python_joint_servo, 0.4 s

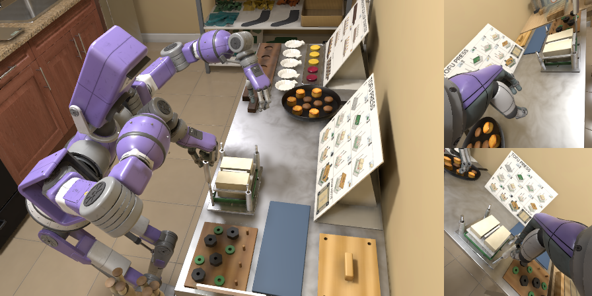R joints 152 33 -85 130 -96 85 -95, 408 -5 196, 1 0 -100, 97 26 1, 6, tips 15 30 124, 16 59 126, 7 44 65, -10 42 58. L joints 129 81 -78 96 111 -75 -29, 494 363 151, 1 -1 -100, -70 71 -1, 42, tips 15 -18 125, 23 -76 125, 6 -75 126, -10 -40 66. Torso joints 336. Base. Camera 705 -759 936, -24 72 -65, 97 23 -10
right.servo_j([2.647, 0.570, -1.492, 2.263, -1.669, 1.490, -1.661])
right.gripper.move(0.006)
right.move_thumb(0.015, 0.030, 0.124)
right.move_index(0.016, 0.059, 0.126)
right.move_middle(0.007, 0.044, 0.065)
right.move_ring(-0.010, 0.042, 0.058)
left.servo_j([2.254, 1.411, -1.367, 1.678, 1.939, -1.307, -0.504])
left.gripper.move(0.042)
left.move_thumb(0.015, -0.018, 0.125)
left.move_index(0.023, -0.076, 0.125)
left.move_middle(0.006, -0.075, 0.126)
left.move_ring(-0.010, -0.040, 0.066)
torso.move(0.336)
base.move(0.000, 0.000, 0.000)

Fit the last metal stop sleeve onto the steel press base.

right.servo_j([2.628, 0.575, -1.506, 2.293, -1.711, 1.478, -1.636])
right.gripper.move(0.000)
right.move_thumb(0.015, 0.037, 0.123)
right.move_index(0.017, 0.051, 0.124)
right.move_middle(0.007, 0.044, 0.064)
right.move_ring(-0.010, 0.042, 0.057)
left.gripper.move(0.043)
left.move_index(0.023, -0.075, 0.125)
left.move_ring(-0.010, -0.040, 0.065)
